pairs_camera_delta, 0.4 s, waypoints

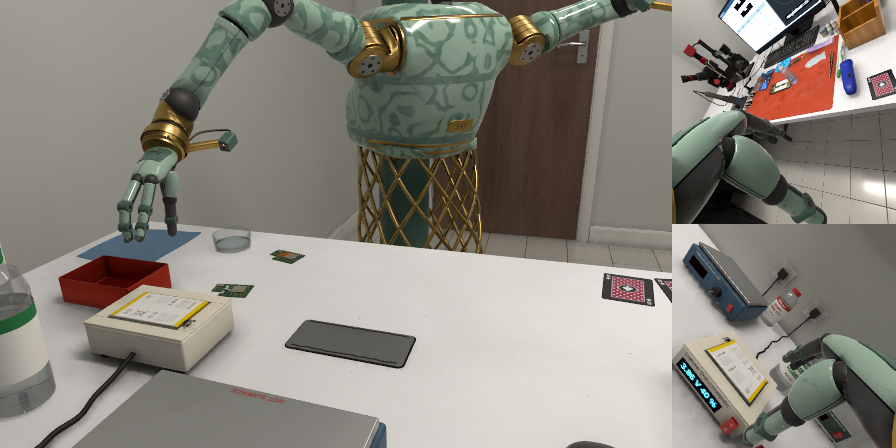R -236 9 686, 0 100 6, -18 6 -98, 79, tips 13 -5 105, 18 86 105, 3 87 105. L 616 -237 860, 5 94 33, -40 -29 87, 81, tips 13 10 103, 18 -89 104, 3 -89 105. Camera 350, -5 -94 -33

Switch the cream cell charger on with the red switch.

R: position x=+2 y=-9 z=+6 rotation rx=+0.4 ry=-0.1 rz=+0.0 grip=-4 thumb thumb_x=-1 thumb_y=+0 thumb_z=+0 index index_x=+0 index_y=-2 index_z=+0 middle middle_x=+0 middle_y=-2 middle_z=+0 | L: position x=-1 y=+1 z=-1 rotation rx=+0.1 ry=+0.0 rz=+0.0
